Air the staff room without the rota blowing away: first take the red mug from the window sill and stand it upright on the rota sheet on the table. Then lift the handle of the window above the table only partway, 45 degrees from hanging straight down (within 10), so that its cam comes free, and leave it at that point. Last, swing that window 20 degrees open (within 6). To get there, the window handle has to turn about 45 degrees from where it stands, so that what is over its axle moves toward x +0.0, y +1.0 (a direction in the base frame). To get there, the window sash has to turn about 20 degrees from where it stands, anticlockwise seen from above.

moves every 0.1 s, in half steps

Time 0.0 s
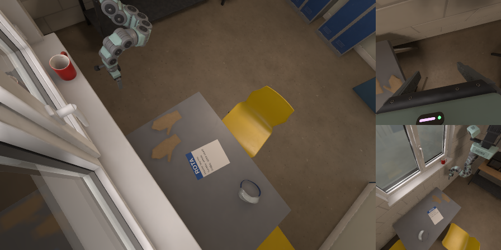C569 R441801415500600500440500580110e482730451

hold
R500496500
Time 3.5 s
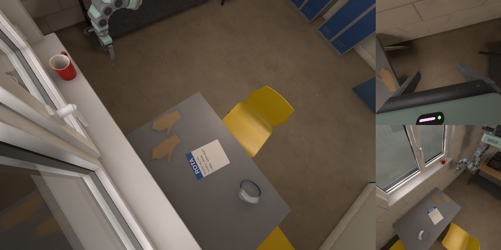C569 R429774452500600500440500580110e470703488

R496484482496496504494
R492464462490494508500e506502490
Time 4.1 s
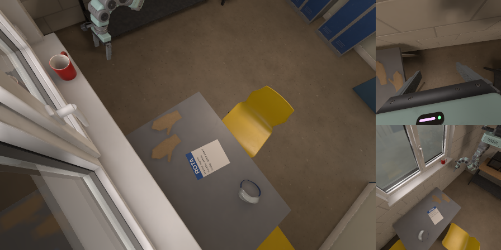C569 R426756435487598483431503572104e473701484

R496400422474484522500
R500394426472484522500
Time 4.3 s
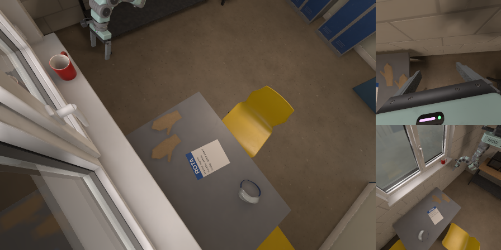C569 R426748429482595476428504569104e477695483

R498392432472484522500
R496390434474484522500e526462492
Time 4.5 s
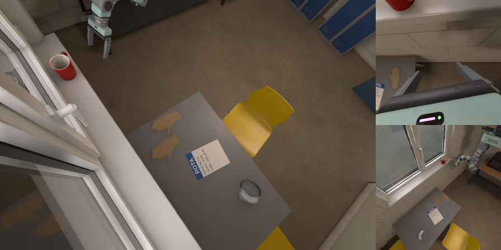C569 R426734420476590463423505563104e480691482

R488392434476484522500e516458490
R482392430476484522500
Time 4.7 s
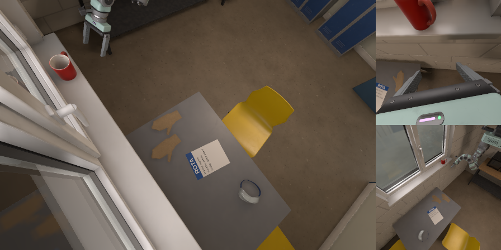C569 R425722413471584455419504558104e482687480

R468396428476486520500
R460402428478486518500
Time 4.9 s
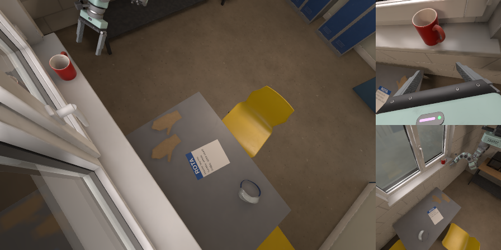C569 R422712406468578447416503554104e481683477

R454414432480488516500
R456428440484490514500
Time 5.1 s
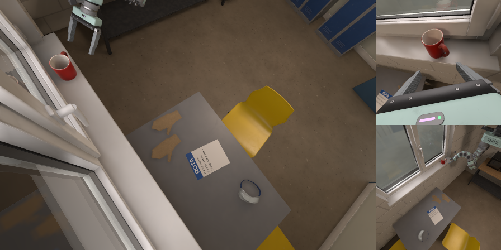C569 R417703399467573441414502550104e479679472

R464446454488492512500
R472462468490496508500
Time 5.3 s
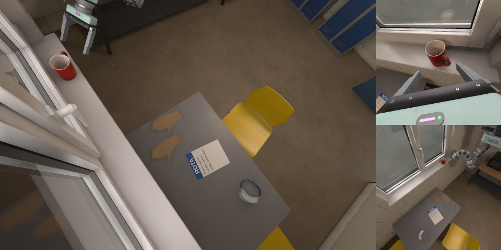C569 R414699395466571438412500548104e476677469

R484480484494498504500
hold
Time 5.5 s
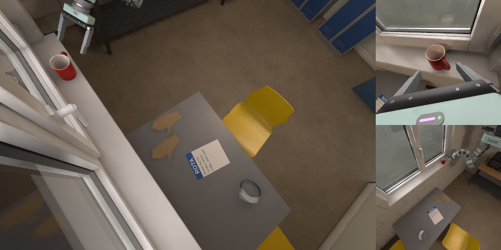C569 R412696393465569436412500548104e474676467

hold
hold
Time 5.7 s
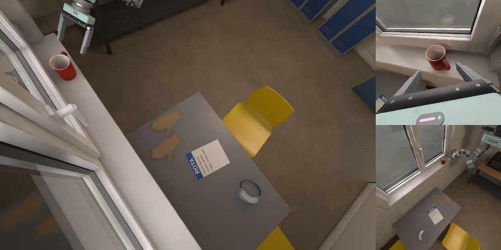C569 R412696393465569436412500548104e474676467

hold
R490508480502500498500
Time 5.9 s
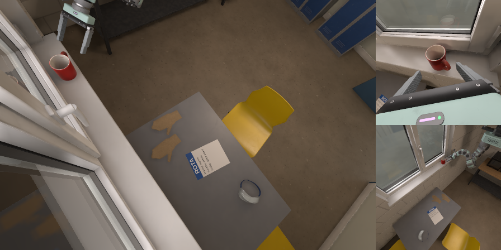C569 R412696393465569436412500547104e475676467

R480516458506500496500
R468522442508500496500
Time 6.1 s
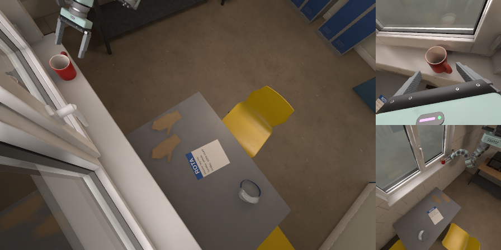C569 R410698389466570438412500548104e471677464

R466528436508498494500e430520438
R466538440506498494500
